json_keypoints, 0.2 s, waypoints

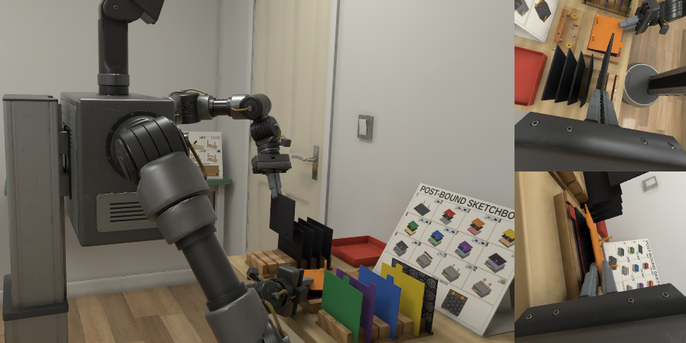R 509 -58 45, 86 48 -14, 16 0 99, 8. L 563 237 209, -2 -50 -87, -100 1 1, 3. Base. Camera -143 -1144 544, 41 89 -17, 91 -41 3
{"right": {"points": [405.6, -116.4, 61.1, 507.0, -58.3, 30.9, 511.4, -58.2, 58.3]}, "left": {"points": [564.8, 297.1, 312.8, 551.3, 237.3, 209.0, 574.2, 237.0, 208.7]}, "base": [0.0, 0.0, 0.000]}

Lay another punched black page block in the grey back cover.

{"right": {"points": [404.9, -117.1, 61.0, 506.3, -58.9, 30.2, 510.9, -58.9, 58.7]}, "left": {"points": [552.7, 285.3, 346.2, 547.1, 225.0, 242.1, 567.1, 224.7, 243.1]}, "base": [-0.1, 0.0, 0.000]}
